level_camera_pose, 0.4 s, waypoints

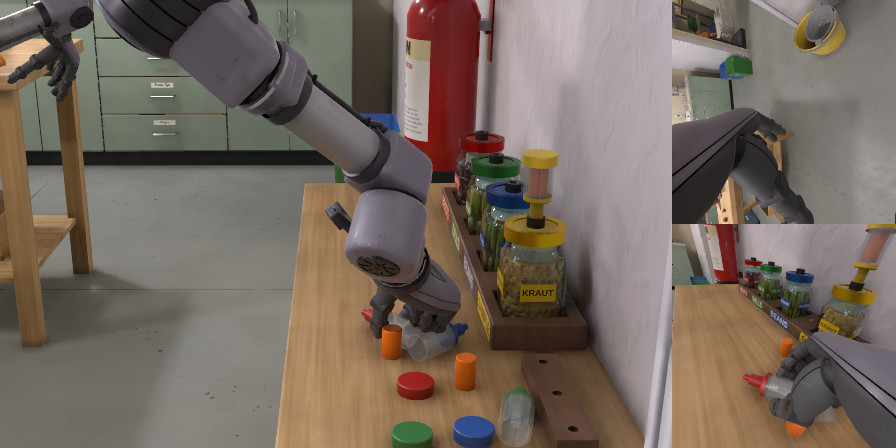R 70 484 1032, -28 88 37, 79 0 61, 27, tips 15 26 124, 22 67 125, 5 67 125, -11 40 62, -27 38 57. L -559 327 1739, -68 73 3, -45 -39 -80, 96, tips 15 12 123, 26 -105 124, 5 -106 125, -16 -106 122, -40 -102 103. Base. Camera 507, 0 33 95, 100 0 0
R518621508472588537579500561027t500500500i500500500m500500500r500500500l500500500 L360582685432573503455461420096t500500500i500500500m500500500r500500500l500500500 B500500500

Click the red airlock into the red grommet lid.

R520611514475591534571493570012t503529489i499485496m500486494r500500496l500501497
